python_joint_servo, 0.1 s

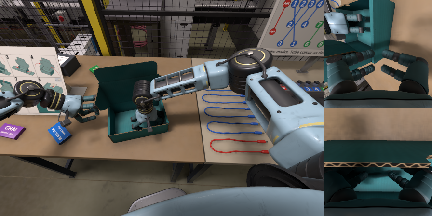R joints 85 22 -109 94 -97 69 167, 436 -45 1, 0 0 -100, 4 100 0, 43, tips 19 -30 114, 19 30 114, -19 30 114, -19 -30 114. L joints 84 54 -103 89 -49 54 104, 499 139 91, -2 -69 -72, 2 72 -69, 12, tips 19 14 109, 19 -14 109, -19 -14 109, -19 14 109. Torso joints 677. Base. Camera 121 -18 567, 56 -16 -81, -28 -96 0
right.servo_j([1.478, 0.377, -1.905, 1.645, -1.693, 1.210, 2.912])
right.gripper.move(0.043)
right.move_thumb(0.019, -0.030, 0.114)
right.move_index(0.019, 0.030, 0.114)
right.move_middle(-0.019, 0.030, 0.114)
right.move_ring(-0.019, -0.030, 0.114)
left.servo_j([1.473, 0.938, -1.790, 1.562, -0.848, 0.936, 1.810])
left.gripper.move(0.012)
left.move_thumb(0.019, 0.014, 0.109)
left.move_index(0.019, -0.014, 0.109)
left.move_middle(-0.019, -0.014, 0.109)
left.move_ring(-0.019, 0.014, 0.109)
torso.move(0.677)
base.move(0.000, 0.000, 0.000)

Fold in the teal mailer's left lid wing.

right.servo_j([1.465, 0.374, -1.911, 1.634, -1.701, 1.196, 2.911])
right.gripper.move(0.047)
right.move_thumb(0.019, -0.031, 0.115)
right.move_index(0.019, 0.032, 0.116)
right.move_middle(-0.019, 0.032, 0.116)
right.move_ring(-0.019, -0.031, 0.115)
left.servo_j([1.525, 0.891, -1.805, 1.673, -0.902, 0.865, 1.970])
